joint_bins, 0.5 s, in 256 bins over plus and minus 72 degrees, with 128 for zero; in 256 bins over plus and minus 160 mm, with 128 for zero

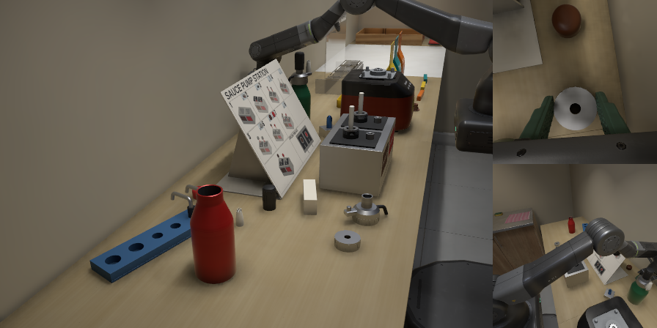R joints 2 79 32 19 69 87, 793 -22 40, 4 31 -95, 99 -11 0, 50. Torso joints 533. Base. Camera 262 1423 540, 35 -85 -40, -93 -36 -4

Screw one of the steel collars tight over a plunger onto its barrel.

127 112 130 127 141 134 94 128 128 128 128
